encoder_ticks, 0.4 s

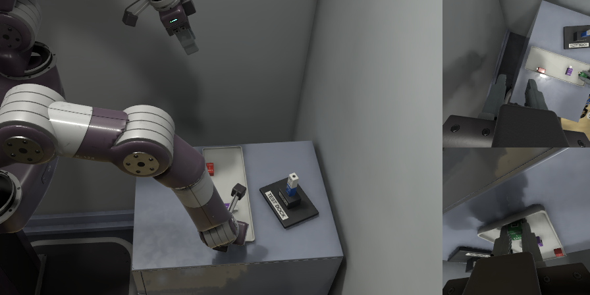R joints 3 60 31 72 76 30 34, 506 -102 23, 16 48 -86, -95 31 -1, 19. L joints 0 12 -5 132 -15 22 21, 430 209 340, 34 10 -93, 14 -99 -5, 32. Torso joints 710. Base. Camera 438 -692 1006, 5 66 -75, 100 -6 1
2079,2727,2402,2867,2911,2388,2433,19,2046,2184,1995,3546,1874,2294,2289,32,710,0,0,2048

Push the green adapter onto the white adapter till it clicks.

2078,2668,2460,2870,2967,2383,2314,0,2046,2183,1995,3546,1875,2293,2288,32,710,0,0,2048
